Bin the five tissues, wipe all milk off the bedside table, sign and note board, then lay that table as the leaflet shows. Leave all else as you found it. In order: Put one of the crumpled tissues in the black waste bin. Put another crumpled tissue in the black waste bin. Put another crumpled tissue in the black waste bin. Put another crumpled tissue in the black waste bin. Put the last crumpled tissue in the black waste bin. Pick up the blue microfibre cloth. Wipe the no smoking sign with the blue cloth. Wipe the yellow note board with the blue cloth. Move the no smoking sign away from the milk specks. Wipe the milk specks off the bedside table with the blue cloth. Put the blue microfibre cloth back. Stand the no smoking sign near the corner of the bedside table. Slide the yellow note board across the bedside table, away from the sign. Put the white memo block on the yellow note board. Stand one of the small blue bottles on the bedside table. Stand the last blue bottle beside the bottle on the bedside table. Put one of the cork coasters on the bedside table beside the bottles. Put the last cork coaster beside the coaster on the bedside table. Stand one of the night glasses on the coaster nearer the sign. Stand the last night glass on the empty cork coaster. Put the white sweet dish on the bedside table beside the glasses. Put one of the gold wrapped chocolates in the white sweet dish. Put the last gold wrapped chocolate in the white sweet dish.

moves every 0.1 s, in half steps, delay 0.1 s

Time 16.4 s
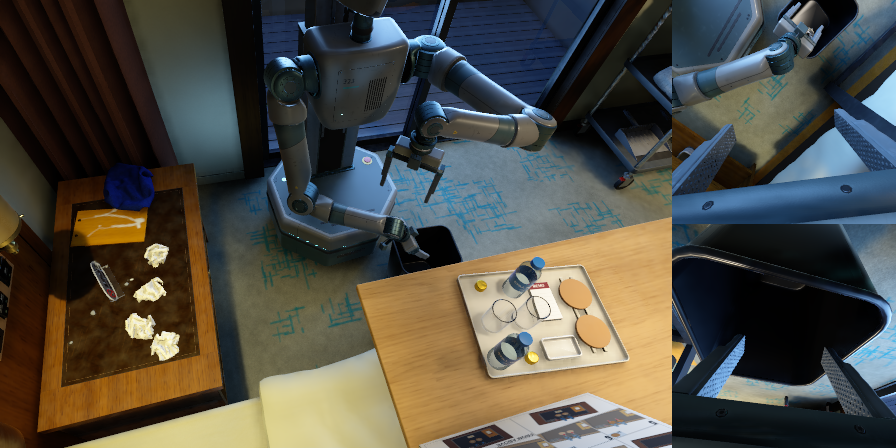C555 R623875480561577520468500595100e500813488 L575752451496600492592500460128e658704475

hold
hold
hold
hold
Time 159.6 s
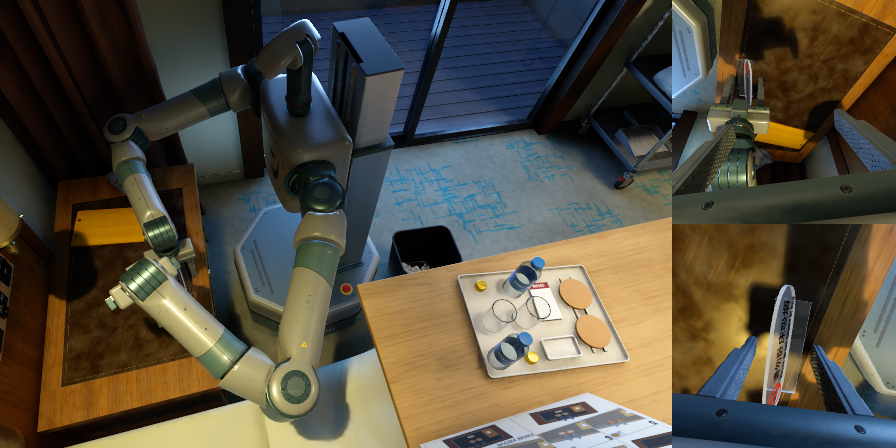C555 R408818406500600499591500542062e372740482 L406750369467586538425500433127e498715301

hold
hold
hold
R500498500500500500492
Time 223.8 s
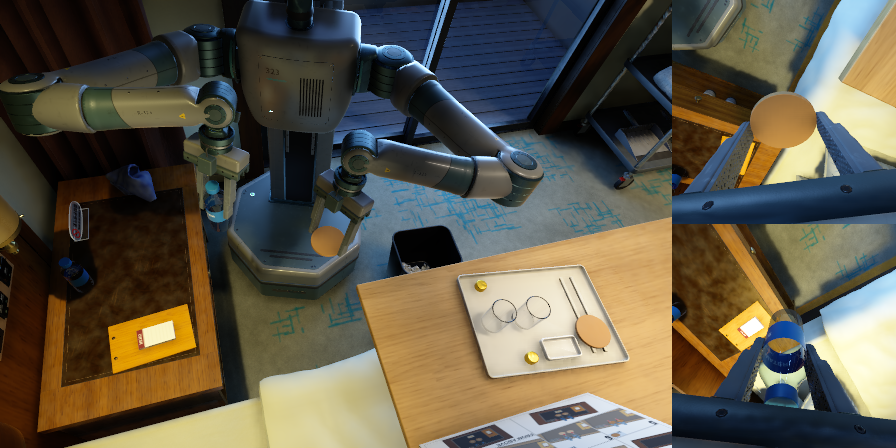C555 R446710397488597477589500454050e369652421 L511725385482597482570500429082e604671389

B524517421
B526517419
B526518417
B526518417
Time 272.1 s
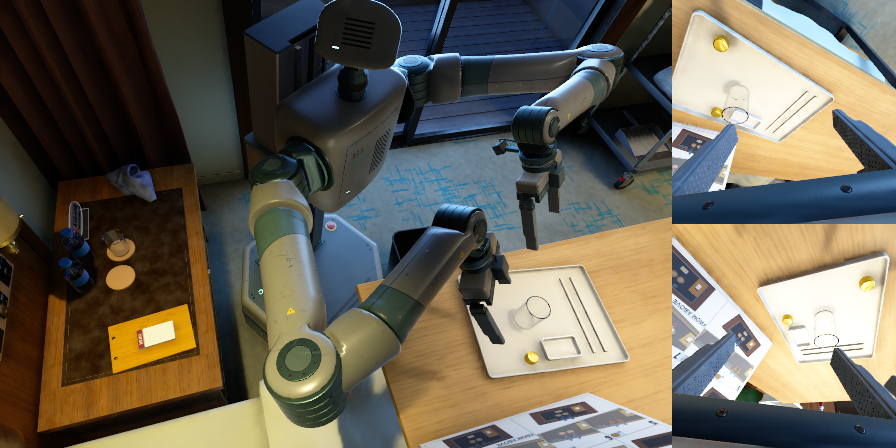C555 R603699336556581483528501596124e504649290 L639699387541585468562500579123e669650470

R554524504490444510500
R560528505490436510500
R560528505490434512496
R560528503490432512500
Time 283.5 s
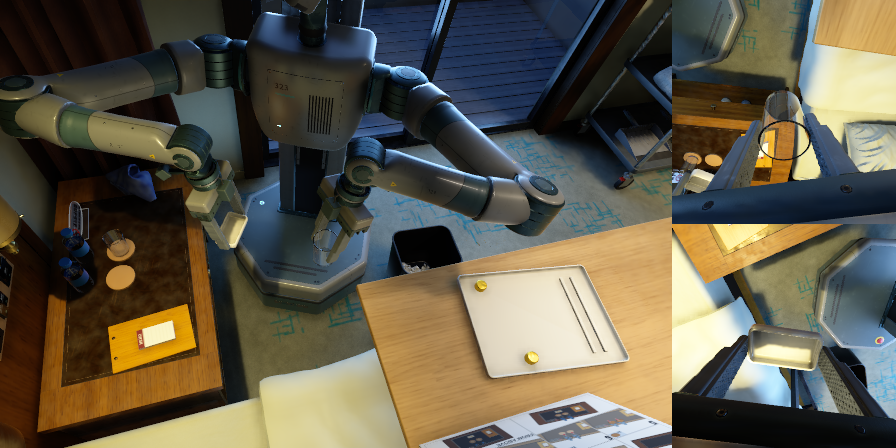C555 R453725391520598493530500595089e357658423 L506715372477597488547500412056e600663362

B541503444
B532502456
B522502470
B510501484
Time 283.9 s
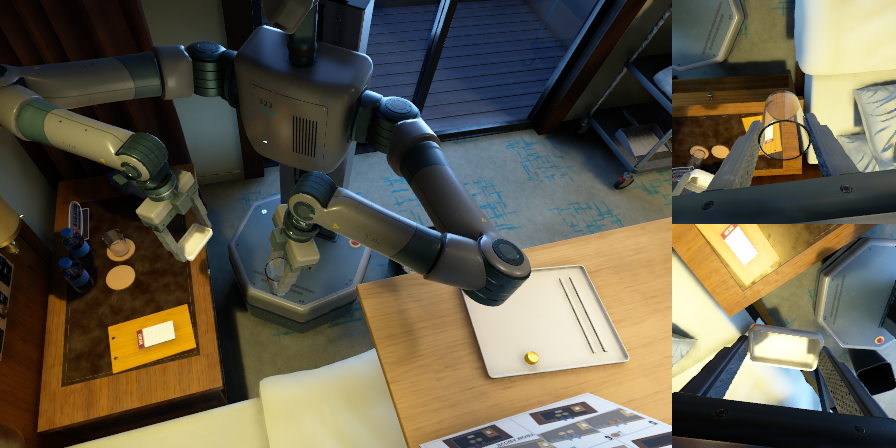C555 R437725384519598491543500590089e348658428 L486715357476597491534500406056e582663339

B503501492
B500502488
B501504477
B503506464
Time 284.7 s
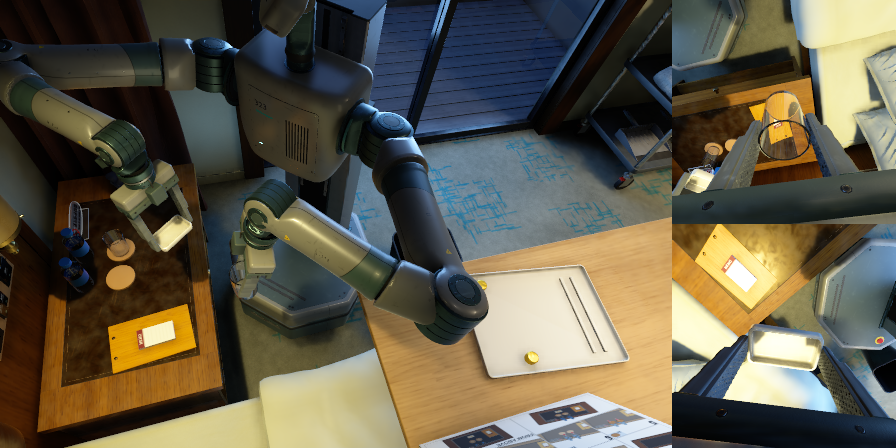C555 R422725392517598487560500580089e343658456 L465715357474597496515500401056e552663318

B507511425
B508511421
B508511419
B508512420
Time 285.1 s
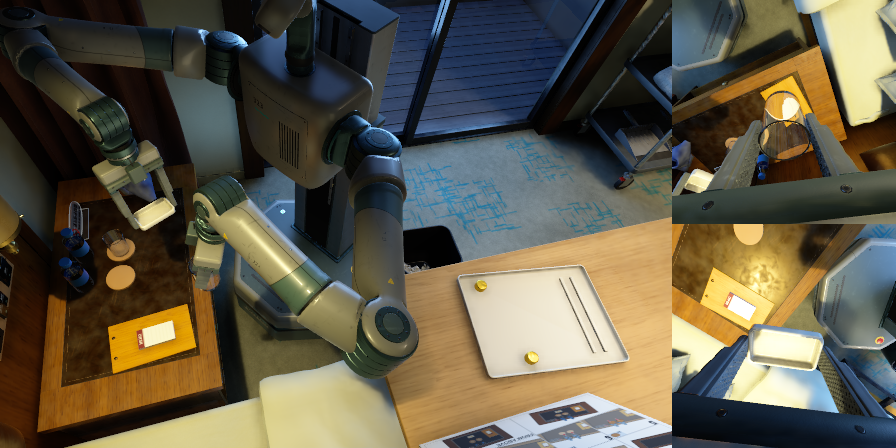C555 R408725407513598484576500565089e346658487 L442715363474597502493500400056e518663305

B508512422
B507511425
B506510430
B506509438
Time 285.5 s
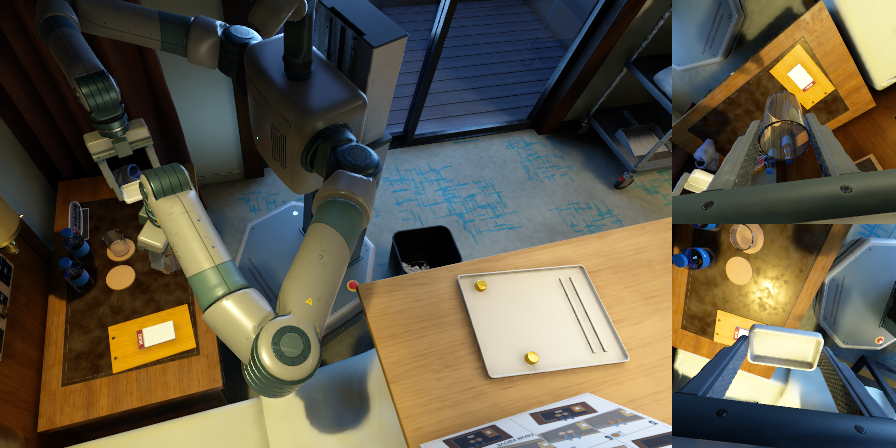C555 R398725425509598481589500546089e355658517 L422715374475597508470500404056e483663301

B506508446
B504507455
B503506465
B502504477
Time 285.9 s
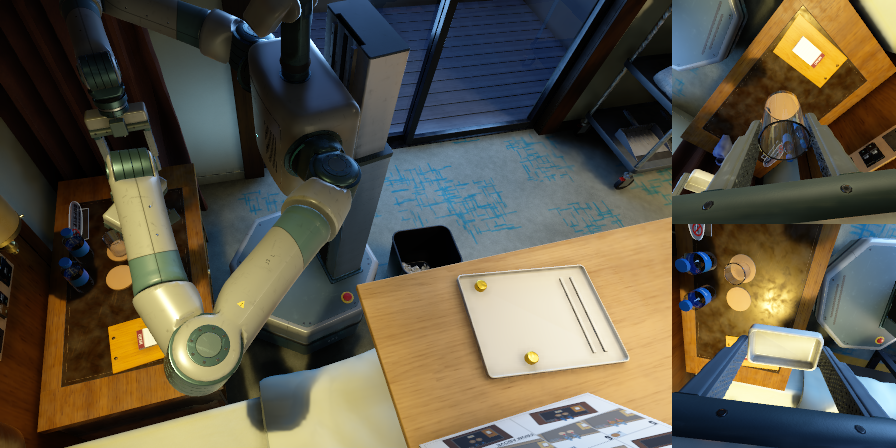C555 R394725437507598480594500533089e362658530 L410715383477597511458500409056e465663302

B501501489
hold
hold
hold
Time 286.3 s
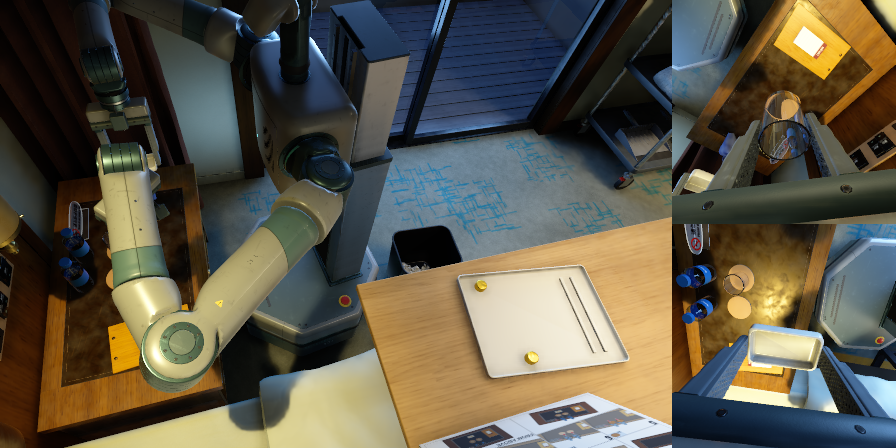C555 R393725440506598480596500529089e366658535 L407715386477597512454500411056e458663302

hold
hold
hold
hold
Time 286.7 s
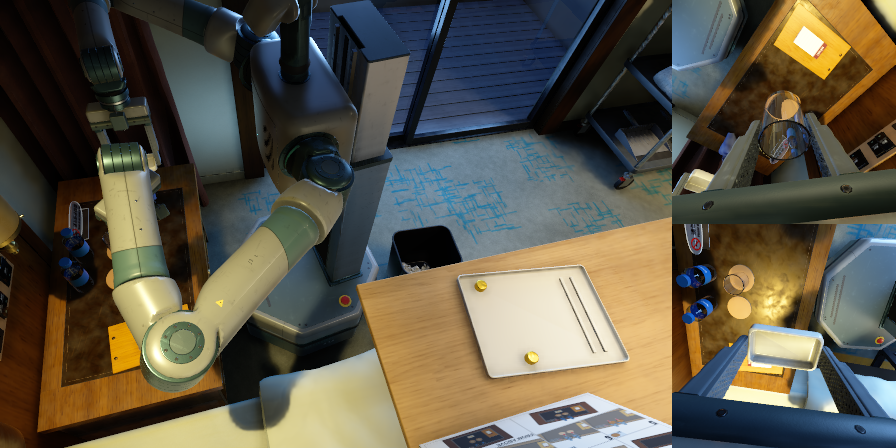C555 R393725440506598480596500529089e366658535 L407715386477597512454500411056e458663302

hold
hold
hold
hold
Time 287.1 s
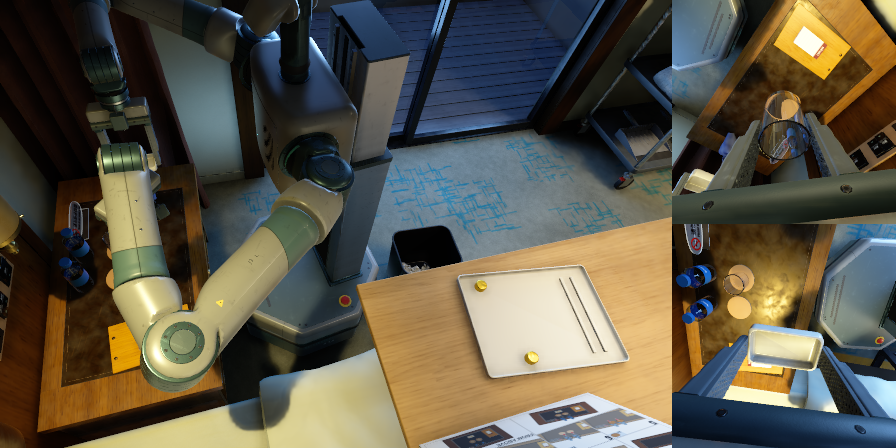C555 R393725440506598480596500529089e366658535 L407715386477597512454500411056e458663302

hold
hold
hold
hold
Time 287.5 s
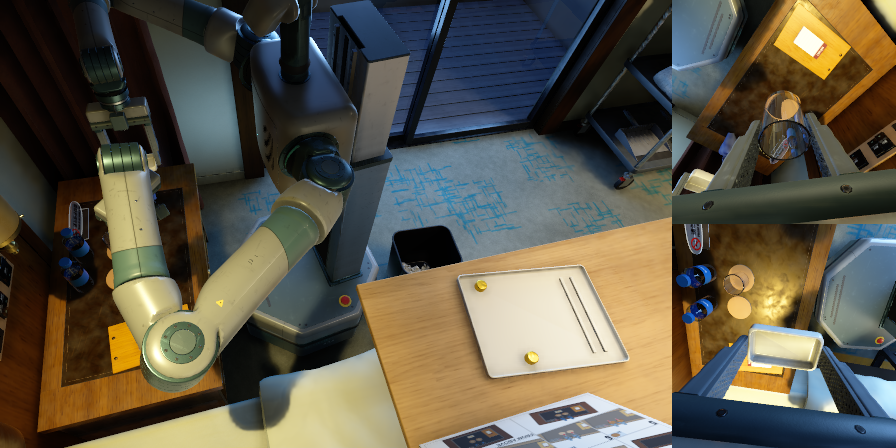C555 R393725440506598480596500529089e366658535 L407715386477597512454500411056e458663302

hold
hold
hold
hold
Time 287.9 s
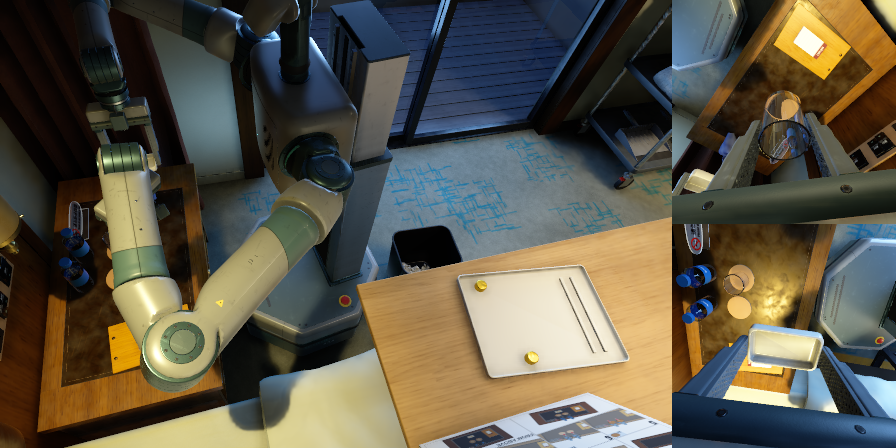C555 R393725440506598480596500529089e366658535 L407715386477597512454500411056e458663302

hold
hold
hold
hold
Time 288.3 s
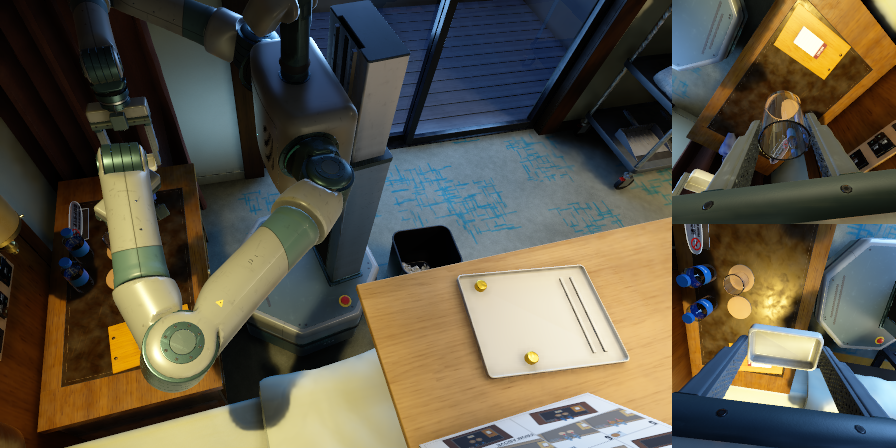C555 R393725440506598480596500529089e366658535 L407715386477597512454500411056e458663302

hold
hold
hold
hold
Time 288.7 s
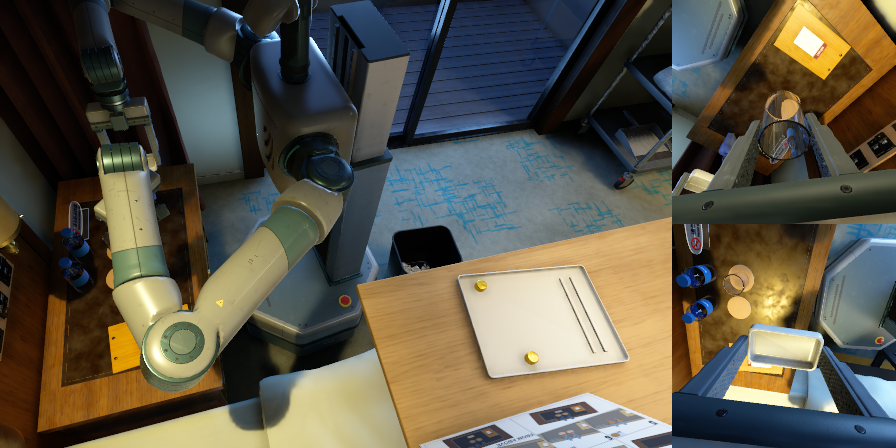C555 R393725440506598480596500529089e366658535 L407715386477597512454500411056e458663302

hold
hold
hold
hold
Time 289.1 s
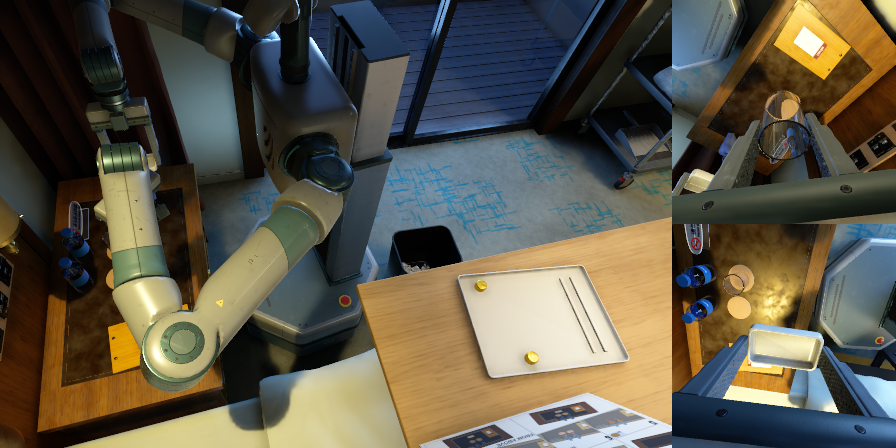C555 R393725440506598480596500529089e366658535 L407715386477597512454500411056e458663302

hold
hold
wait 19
L487518506500496500500
L471542513500492500500
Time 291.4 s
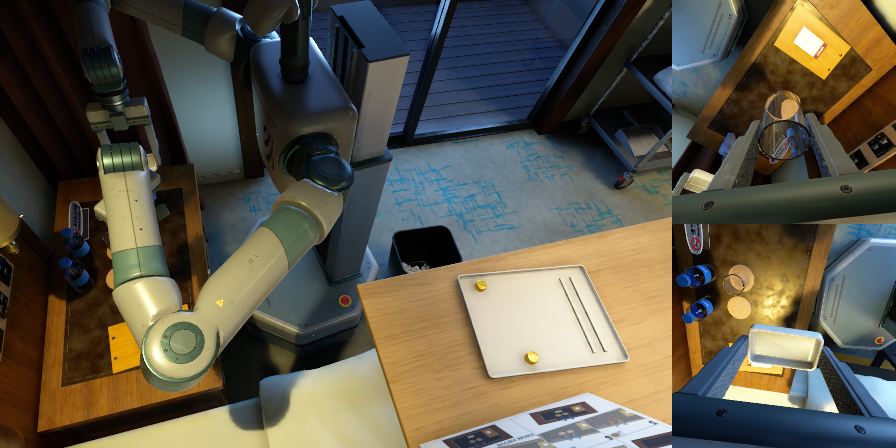C555 R393725440506598480596500529089e366658535 L407715386477597512454500411056e458663303

L447574523500486500500
L432596529500482500500
L419612534500478502500
L414622536500476502500
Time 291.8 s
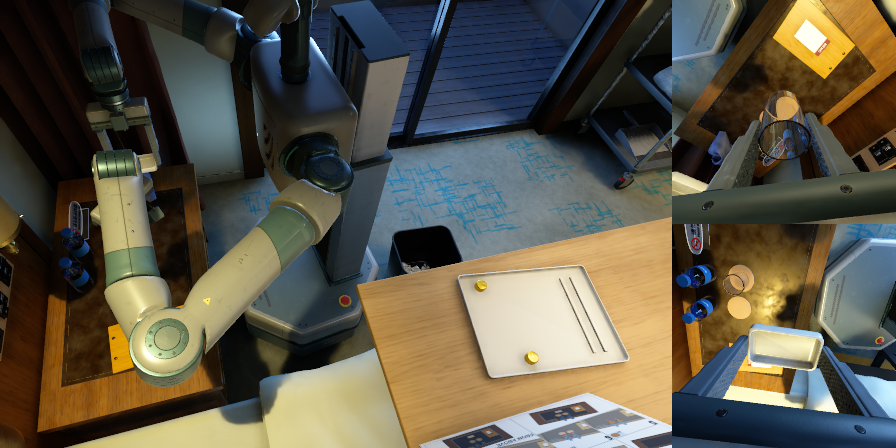C555 R393725440506598480596500529089e366658535 L398728390477597510461500408056e448673308

L412626537500476502500
L410628539500476502500e433578559
L410628539500474502500
L408628537500474502500
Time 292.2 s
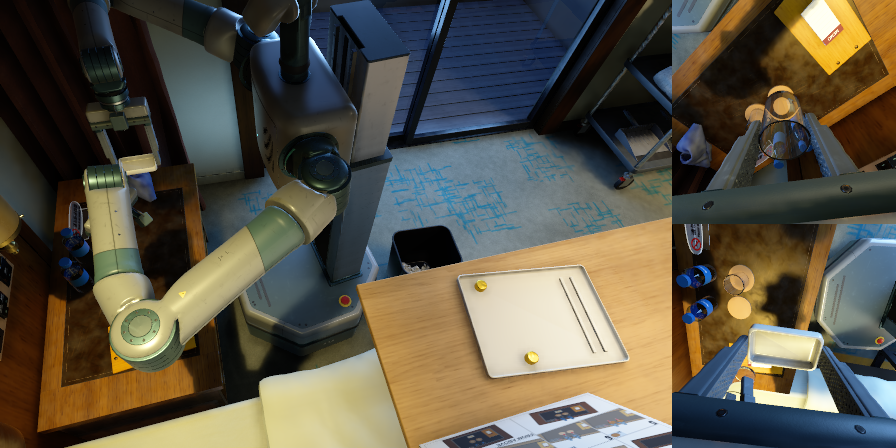C555 R393725440506598480596500529089e366658535 L382750397476597506475500403056e436686319

L410626537500474502500
L413626535500476502500
L428626530500480502500
L445624523501484504500e477578559
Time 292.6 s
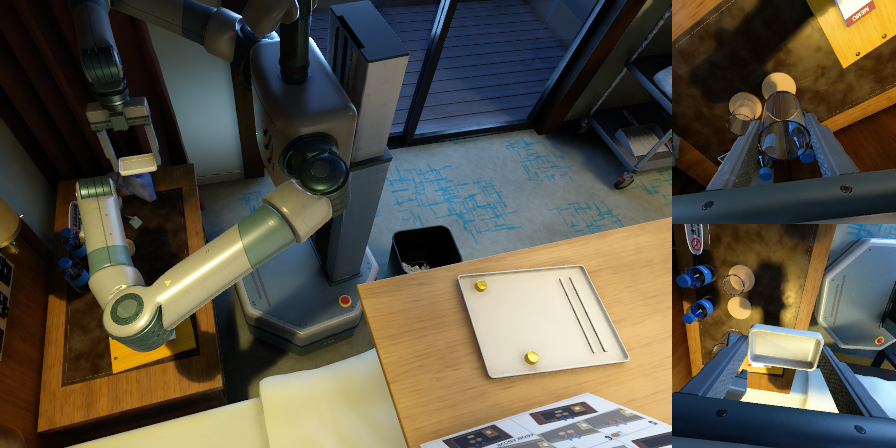C555 R393725440506598480596500529089e366658535 L367772403476597502490500401056e428701332

L467622512e492574543
L485616505e503568531
L496600501500498502500e506560523
L500582500e507548519
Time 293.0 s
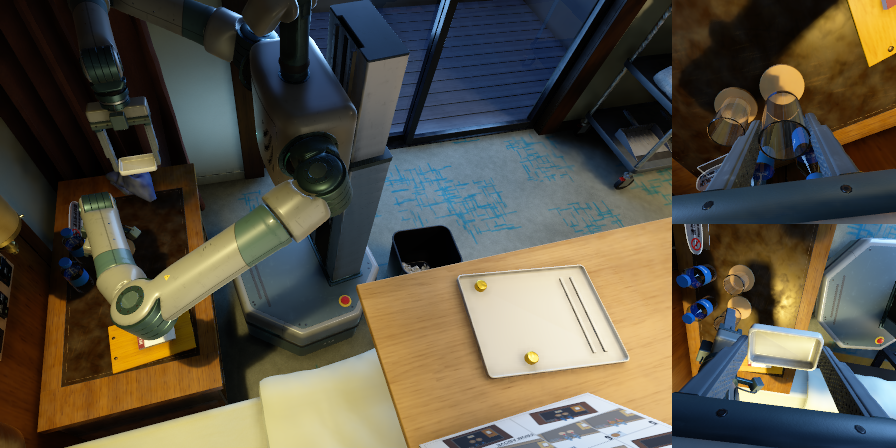C555 R393725440506598480596500529089e366658535 L361794406474597501495500400056e427712338

L500560498
L502546498500500500524
L500526500
L502512500
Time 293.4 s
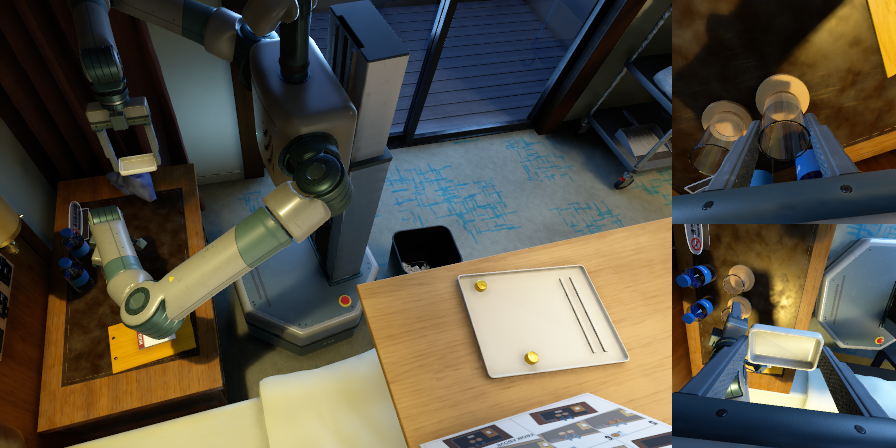C555 R393725440506598479596500529089e366658535 L361805406474597501495500400056e428718340

hold
hold
hold
hold
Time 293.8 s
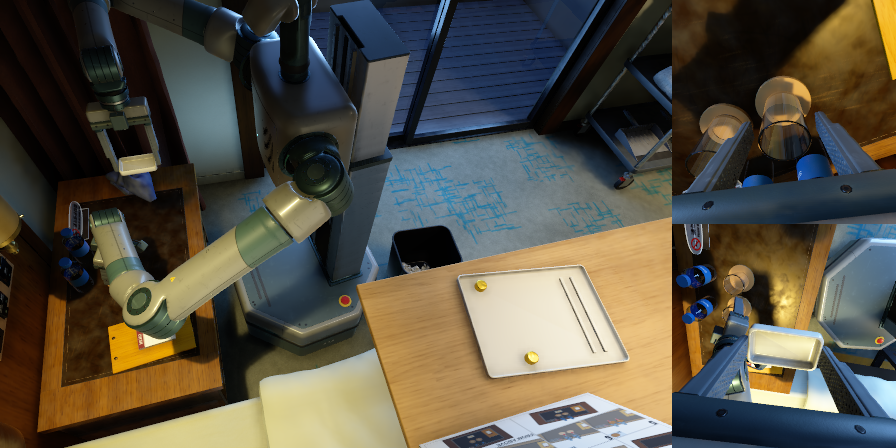C555 R393725440506598479596500529089e366658535 L361806406474597501495500400080e428718340

hold
R500522498500510500500 L504472499
R498550498500522500500 L508444499500500500504
R497590495500538500500 L512410500
R495616495500550500500 L516392499500500500503e495440473
R491638494500558500500 L521380494500498502500e498432467
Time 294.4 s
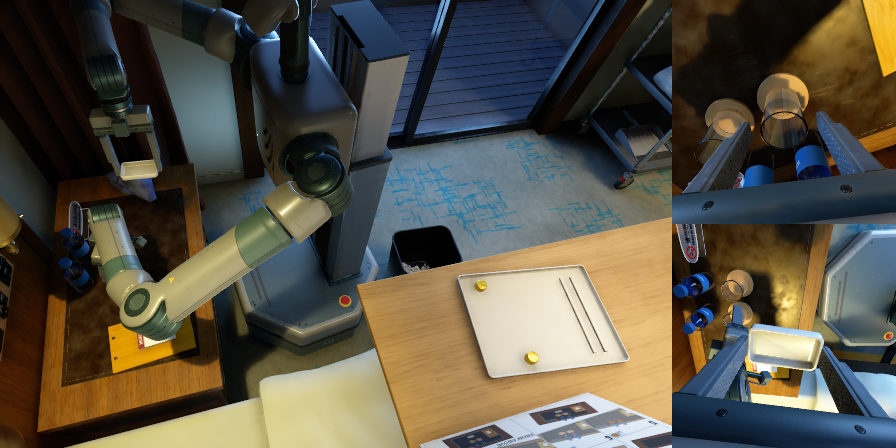C555 R392735440503598479599500515089e364665534 L362796406474597501495500400087e428712337

R491646494500562500500 L525374486500496502504e503428462
R491650492500564500500 L535368474499490506500e515430452
R493648493500566500500 L542362459498482510504e524428445
R494642491500568500500 L548358450498478512500e530426444
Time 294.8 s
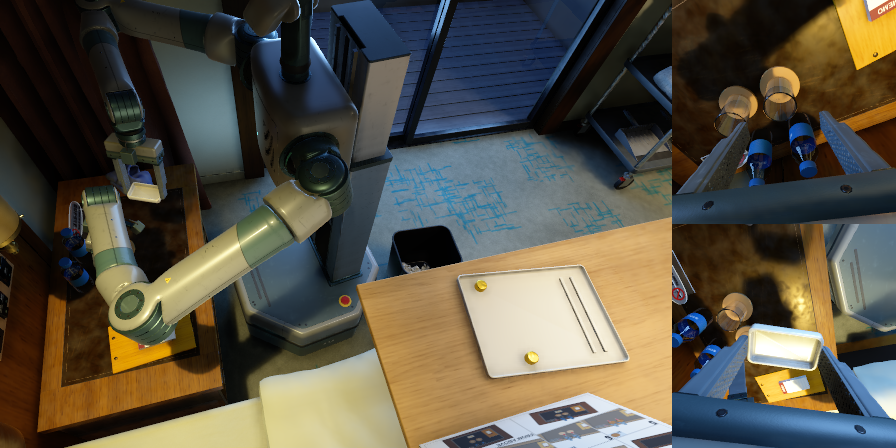C555 R390759438495598480597501478089e362681529 L367774403471596500499500400095e429699329

R495634491500568498500 L548358448496474511505e535420441
R489610482498568502500 L548356448496474511500
R501592474498568502500 L557346443496474513507
R503582470500568502500 L559348439496476513500
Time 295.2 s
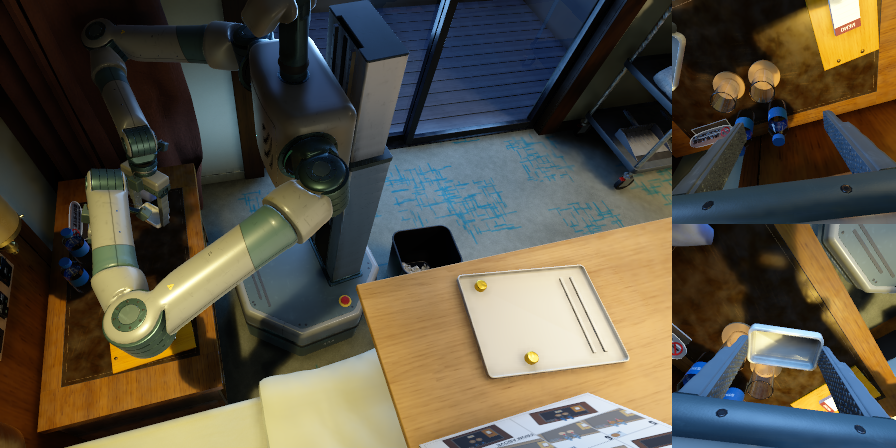C555 R389782436488598483581500441089e363700521 L374750393464593494514499401107e435685319

R502576468500568500500 L558350439496476513508
R500572465500568500500e519576438 L553354440496474513500e543408463
R502570466500566500500 L553354442496474513506
R503576470500558502500 L550360446498476514500e549404474
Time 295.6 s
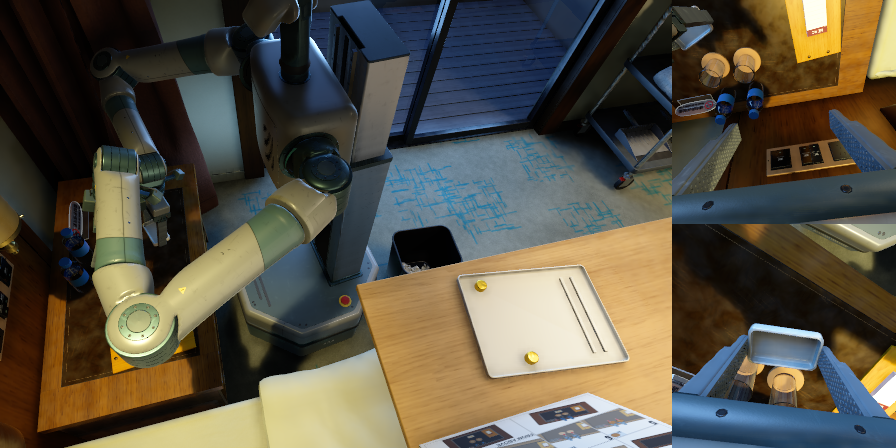C555 R389795430482598490551500414089e366714511 L384724383457589486528499404121e443670312

R504584476500548502500 L547370451498478512503e557392476
R502580486500530502500 L540394460498482510500e552406483
R501570494 L530422471497486506500e538430491
R500556498 L519456485
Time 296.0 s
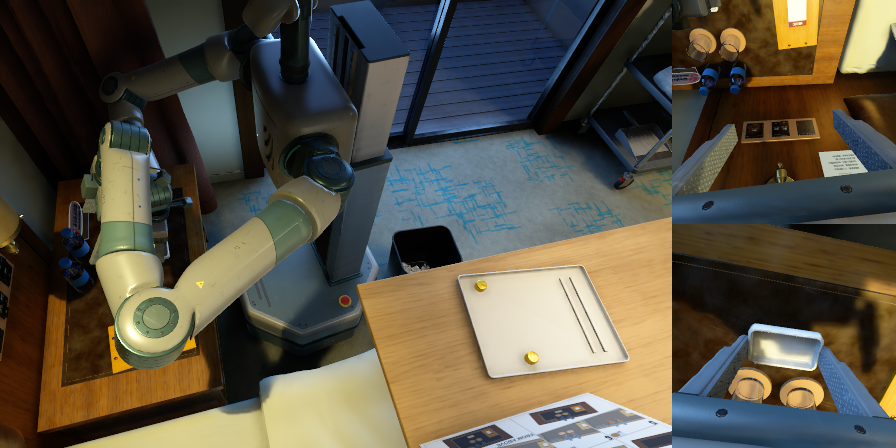C555 R389809426480598495526501404089e370725505 L391703374453586480540500408124e452654309

R502544500498500500523 L507480493
R500526500 L502492498500498500500
hold
R502502502
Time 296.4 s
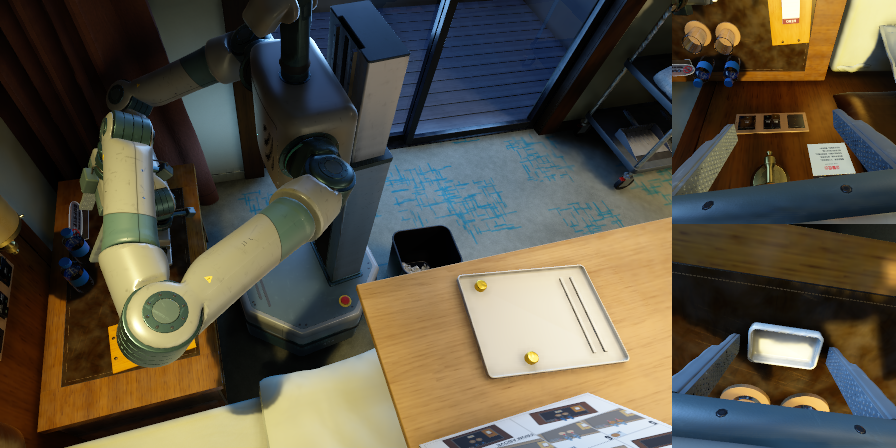C555 R389816426480598495526500403112e372728506 L392699373453585478542500409124e453652309

hold
hold
hold
R500498500
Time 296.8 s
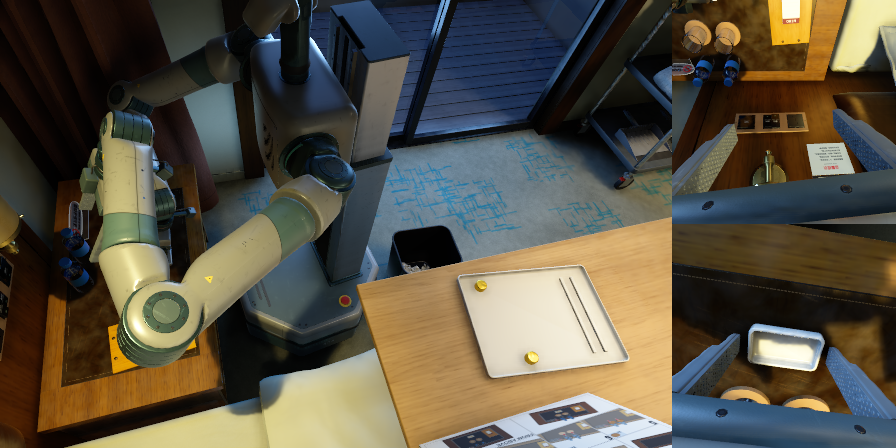C555 R389817426480598495526500403112e372729506 L393699372453585478542500409124e453652309

hold
L501500504
R498498500
hold
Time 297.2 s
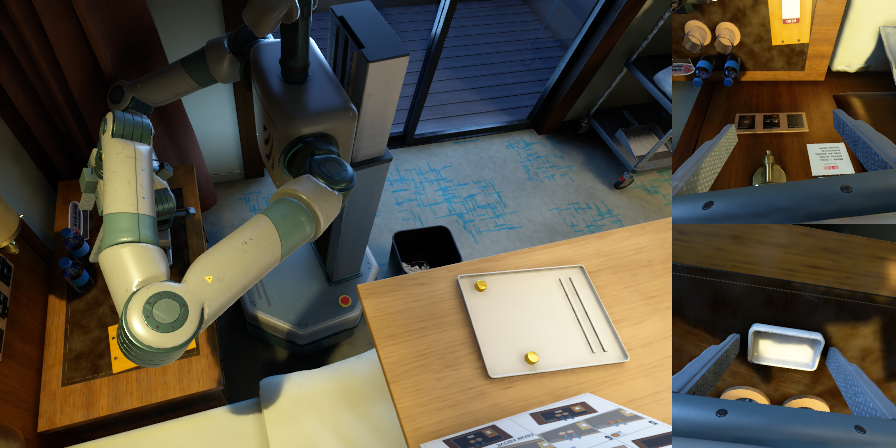C555 R389817426480598495526500403112e372729506 L392699373453585478542500409124e452652309

hold
hold
hold
hold
R506472503500500500503
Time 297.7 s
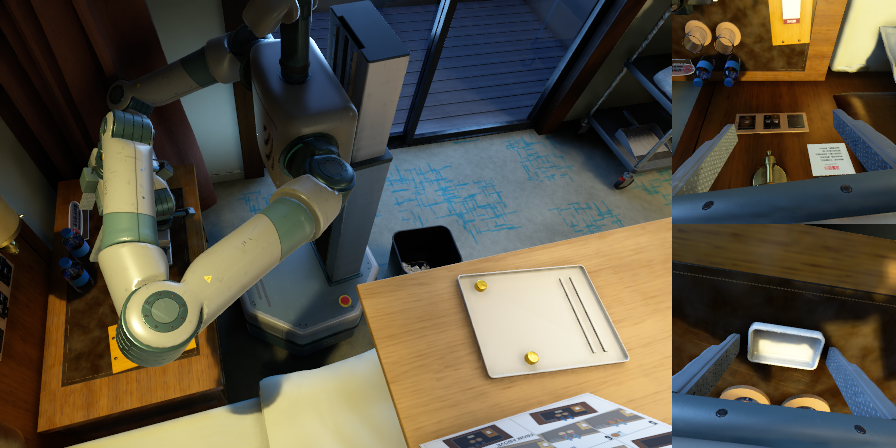C555 R389817426480598495526500403112e372729506 L392699373453585478542500409124e452652309

R508444503500500500506
R509410504e478454498
R505390505500498502500e472440499
R493368505497492506500e467422504
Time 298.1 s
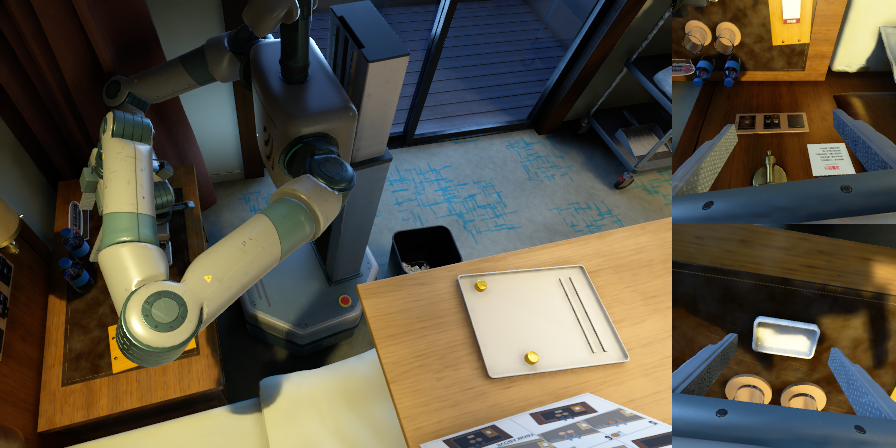C555 R390804427480598494526500403118e369722506 L392699373453585478542500409124e452652309

R479356504494486511500
R467346504493480515500
R461342503491478517500e469394525
R459338503491478517500
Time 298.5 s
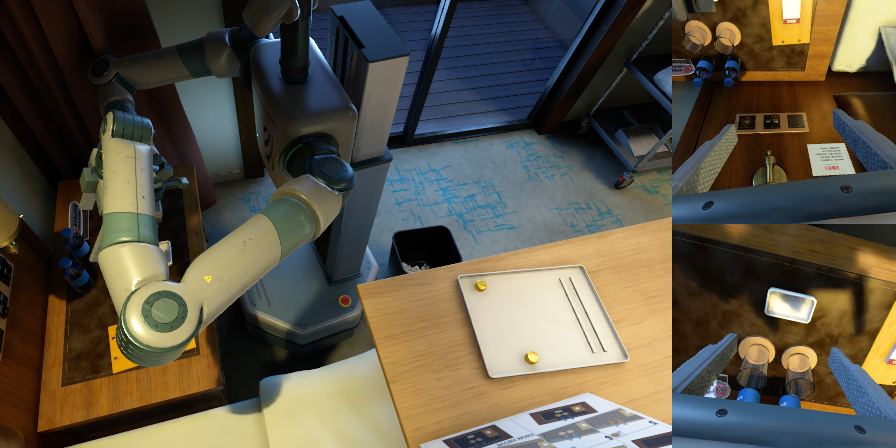C555 R385779427473596488536498407118e363707510 L392699373453585478542500409124e452652309

R457336503491478517500
R459336501491478517500
R459338503491478517503e490388545
R459338503491478517500
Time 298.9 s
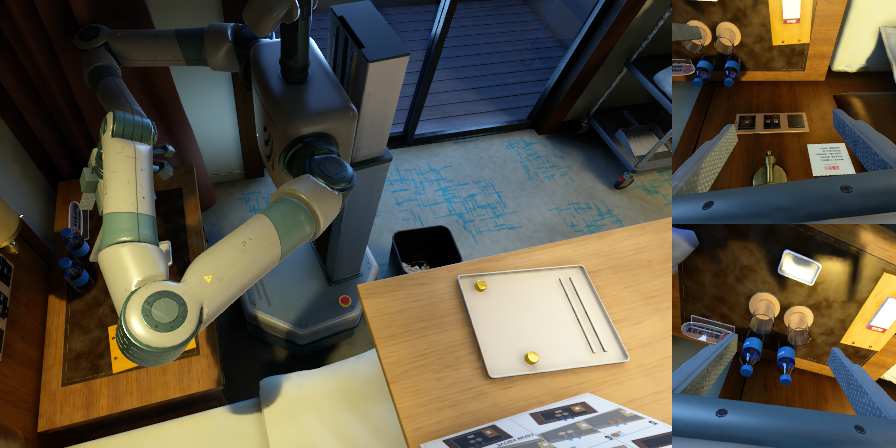C555 R378751428466591478548497412122e360688516 L392699373453585478542500409124e452652309

R459336503491478517500
R459336501491478517500
R459338501491478517500
R461344501491480517500e517414556
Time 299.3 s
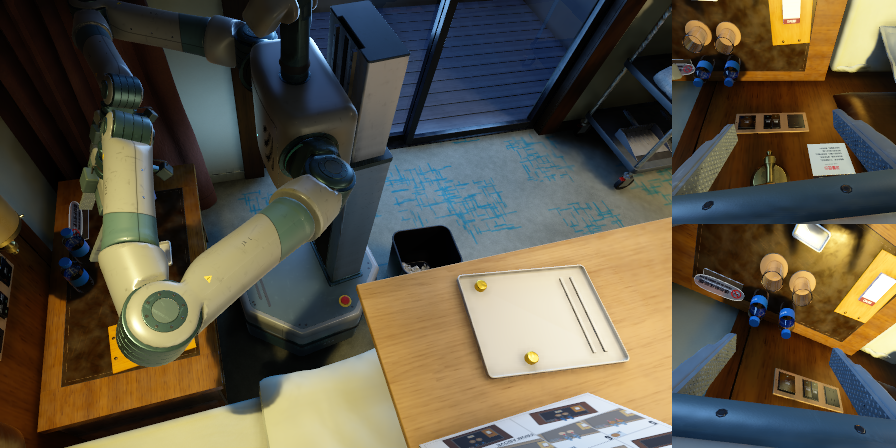C555 R370723428461586469560498420121e362670526 L392699373453585478542500409124e452652309

R465356502491480515503
R473384501492484513500
R482414501494488509500
R488450500
